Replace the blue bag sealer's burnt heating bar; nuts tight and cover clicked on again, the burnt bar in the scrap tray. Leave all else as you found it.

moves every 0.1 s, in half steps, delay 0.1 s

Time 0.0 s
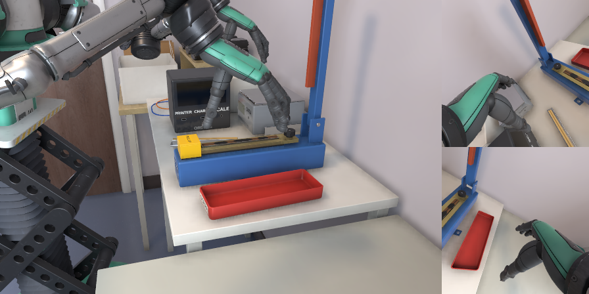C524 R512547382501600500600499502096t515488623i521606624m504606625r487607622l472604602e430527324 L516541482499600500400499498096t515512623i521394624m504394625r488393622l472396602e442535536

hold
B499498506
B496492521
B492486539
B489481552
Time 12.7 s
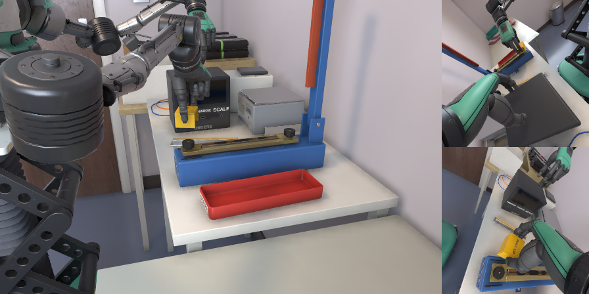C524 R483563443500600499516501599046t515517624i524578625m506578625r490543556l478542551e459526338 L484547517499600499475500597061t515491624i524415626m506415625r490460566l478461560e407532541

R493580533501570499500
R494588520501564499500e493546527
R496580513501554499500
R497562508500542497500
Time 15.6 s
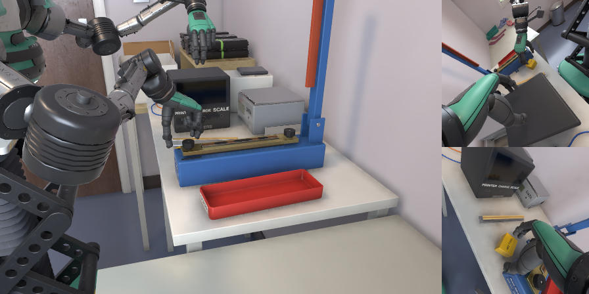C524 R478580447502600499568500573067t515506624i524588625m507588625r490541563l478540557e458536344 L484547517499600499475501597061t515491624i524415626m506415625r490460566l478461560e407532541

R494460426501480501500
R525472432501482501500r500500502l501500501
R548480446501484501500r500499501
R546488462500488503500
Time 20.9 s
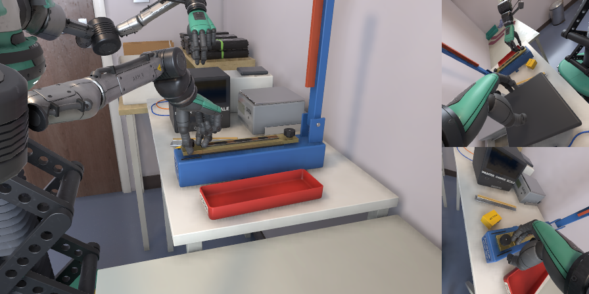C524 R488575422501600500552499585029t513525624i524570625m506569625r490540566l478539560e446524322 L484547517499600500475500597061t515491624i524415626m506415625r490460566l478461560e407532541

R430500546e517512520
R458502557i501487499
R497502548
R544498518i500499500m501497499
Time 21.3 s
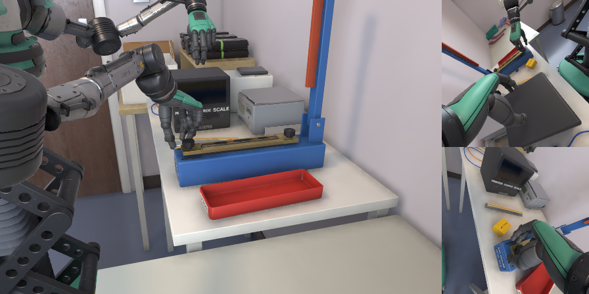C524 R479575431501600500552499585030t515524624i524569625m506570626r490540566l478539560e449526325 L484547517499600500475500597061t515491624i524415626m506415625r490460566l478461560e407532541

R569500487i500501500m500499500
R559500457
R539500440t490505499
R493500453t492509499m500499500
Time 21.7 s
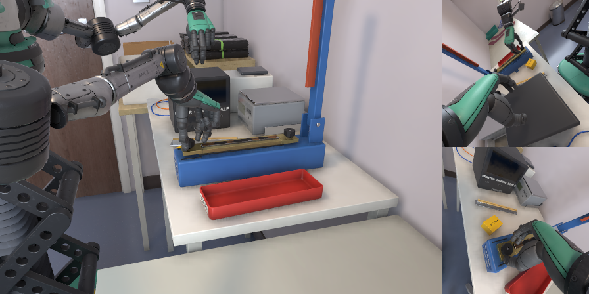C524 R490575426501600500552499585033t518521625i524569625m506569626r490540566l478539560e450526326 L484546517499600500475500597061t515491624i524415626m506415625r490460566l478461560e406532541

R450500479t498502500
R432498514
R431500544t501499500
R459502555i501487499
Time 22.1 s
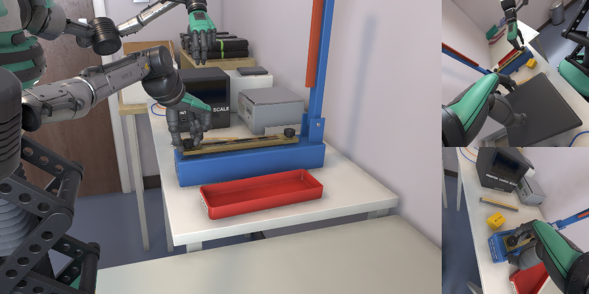C524 R483575424502600501553498585036t514525625i524578626m505574627r490540566l478539560e445524321 L485547517499600500475500597061t515491624i524415626m506415625r490460566l478461560e407532541

R497502548m501492498
R545498520i500499500m500497499e524502527
R569500487e508486503
R559500457m500501500
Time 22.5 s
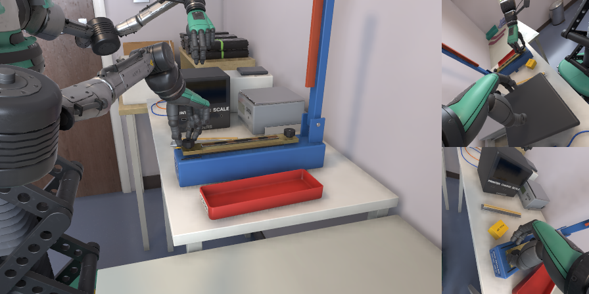C524 R484575432500600500552500586032t520522625i524568625m506569625r490540566l478539560e451528328 L484546517499600500475500597061t515491624i524415626m506415625r490460566l478461560e406532541

R539500440
R491500455t493508499
R450500479t499502500
R432498514
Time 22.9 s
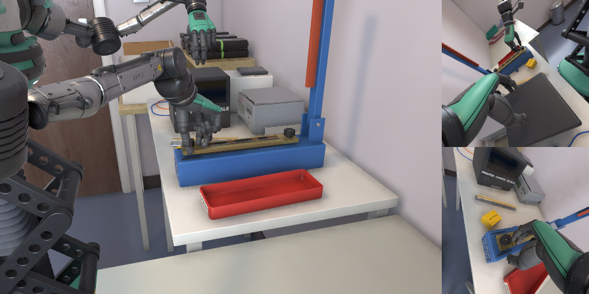C524 R488575422501600501552499585030t514525624i524570626m506569625r490540566l478539560e447524322 L484547517499600500475500597061t515491624i524415626m506415625r490460566l478461560e407532541

R430500546
R459502555i501487499
R499502547i500494499m501492499
R545498520i500499500
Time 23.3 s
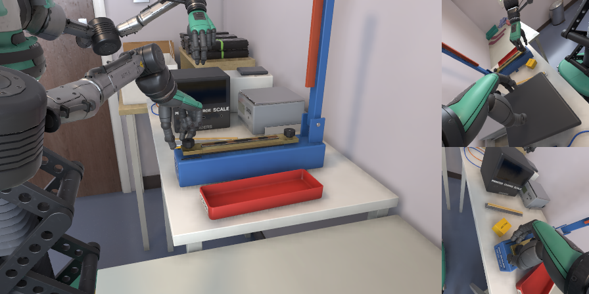C524 R480575432501600500552499585029t515524625i524568625m506570625r490540566l478539560e450528327 L484546517499600500475500597061t515491624i524415626m506415625r490460566l478461560e407532541

R564500490i500501500m500499500
R531500474
R496500467m500501500
R484500482t491508499
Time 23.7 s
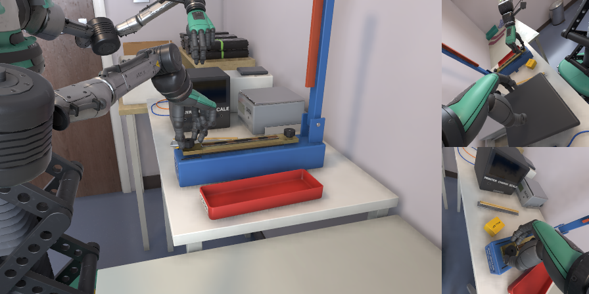C524 R486575429501600500552499585034t519520625i524569625m506569625r490540566l478539560e450527327 L484546517499600500475500597061t515491624i524415626m506415625r490460566l478461560e406532541

R491500494t497504499
Rt500501500
hold
Rt501499500
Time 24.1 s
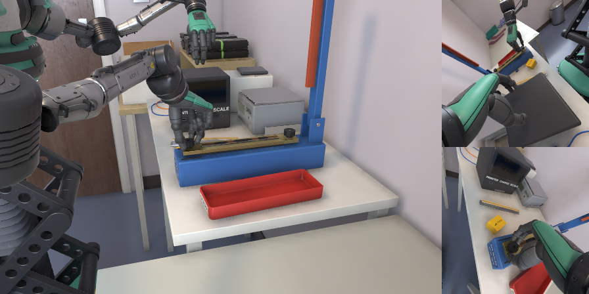C524 R484575427501600500552499585029t514525624i524569625m506569625r490540566l478539560e448526324 L484547517499600500475500597061t515491624i524415626m506415625r490460566l478461560e407532541

hold
R499498487
R497498466501498501500
R480500475
R456502510 L499498499
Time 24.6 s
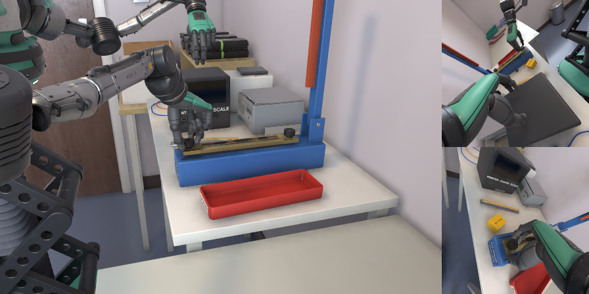C524 R484575424501600501551498586035t514525624i525578627m506572626r490540566l478539560e445524321 L484547517499600500475500597061t515491624i524415626m506415625r490460566l478461560e406532541

R455502540i498488498m501495499e523514525
R482502550i499491498m501490497
R527498535i500498500m501491498
R561500504i500501501m500499500
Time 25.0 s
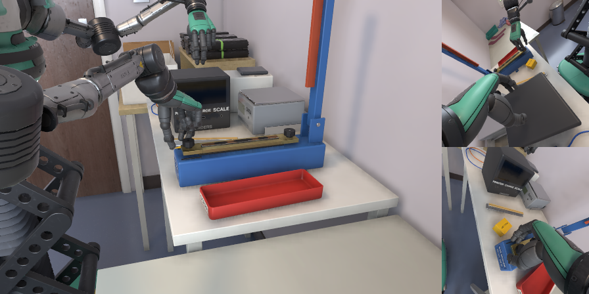C524 R479575431501600501551499586028t515525624i523567625m506569625r490540566l478539560e451527327 L484546517499600500475500597061t515491624i524415626m506415625r490460566l478461560e407532541

R568498471i500502501
R562496440
R529494448t491508499m500501500
R474498478m500501500
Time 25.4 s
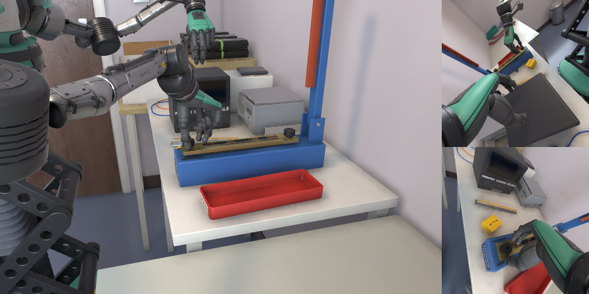C524 R492574424500600501552499586030t515523625i523569626m506568625r490540566l478539560e448524323 L484546517499600500475500597061t515491624i524415626m506415625r490460566l478461560e407532541

R435498514t500501500
R418498543
R430500551
R469500540
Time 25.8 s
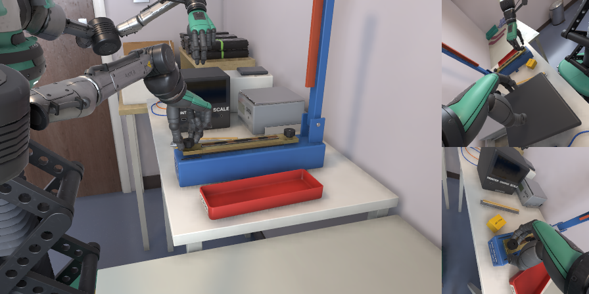C524 R479574428500600501551499586031t514525624i523570626m506572626r490540566l478539560e448527325 L484547517499600500475500597061t515491624i524415626m506415625r490460566l478461560e407532541

R521500515500500500500
R565500483
R579500460
R565500449e486474475
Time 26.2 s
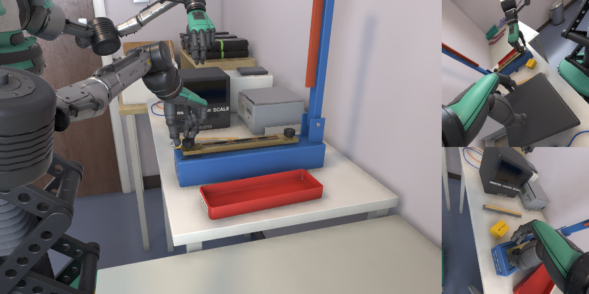C524 R483574430500600501551499586030t517524625i523569626m506570625r490540566l478539560e450527327 L484546517499600500475500597061t515491624i524415626m506415625r490460566l478461560e407532541

R525500460
R474498486
R436500516
R420498541
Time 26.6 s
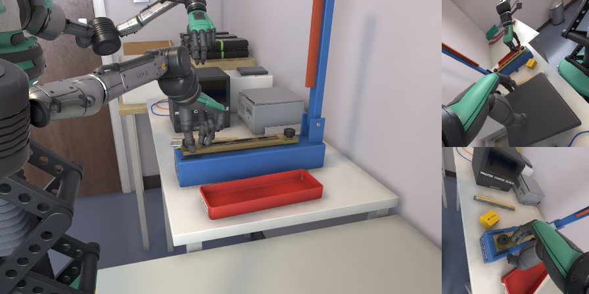C524 R489574423500600501551499586030t515524625i523569626m506570625r490540566l478539560e447523322 L484547517499600500475500597061t515491624i524415626m506415625r490460566l478461560e407532541

R430500551i501496499
R468500541
R521500515
R565500483
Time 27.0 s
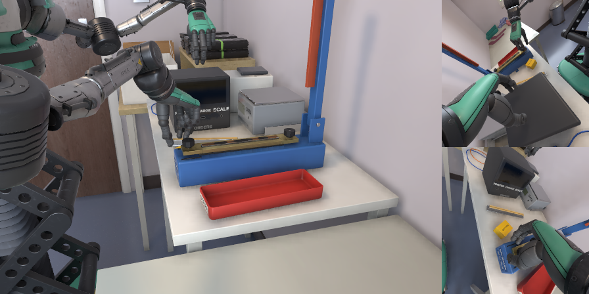C524 R477574431501600501551499586030t515525624i524569625m506570625r490540566l478539560e450527326 L484547517499600500475500597061t515491624i524415626m506415625r490460566l478461560e407532541

R578500459
R565498449
R527498462
R474500486
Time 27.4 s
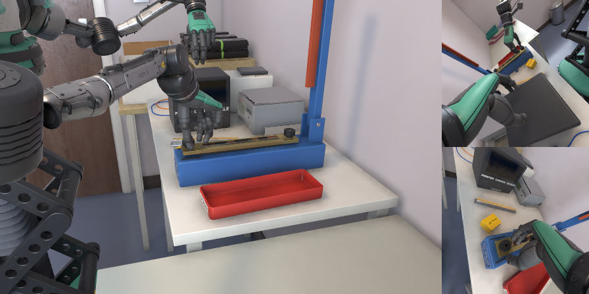C524 R492574423500600501551499586030t515524625i524569625m506570625r490540566l478539560e447524323 L484546517499600500475500597061t515491624i524415626m506415625r490460566l478461560e407532541

R436500516
R420498541
R430500551e521516527
R468500541
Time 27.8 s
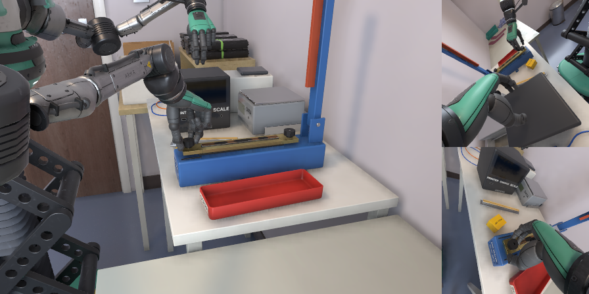C524 R482574427501600501552499586033t515524625i524572626m506573626r490540566l478539560e447526323 L484547517499600500475500597061t515491624i524415626m506415625r490460566l478461560e407532541

R521498515
R565500483
R578500459
R565500449
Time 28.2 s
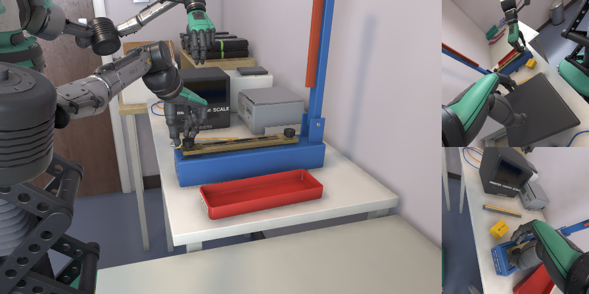C524 R483574430500600501551499586031t517524625i524569625m506570625r490540566l478539560e450526327 L484546517499600500475500597061t515491624i524415626m506415625r490460566l478461560e407532541

R525500460
R474500486
R436498516
R418498543
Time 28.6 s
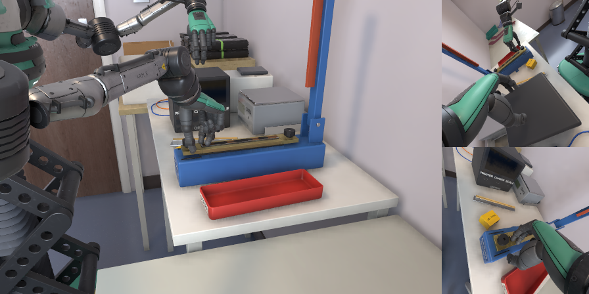C524 R489574423500600501551499586030t515524625i524569625m506570625r490540566l478539560e447524322 L484547517499600500475500597061t515491624i524415626m506415625r490460566l478461560e407532541

R432502548
R473502538m500496499
R523498514
R564500484
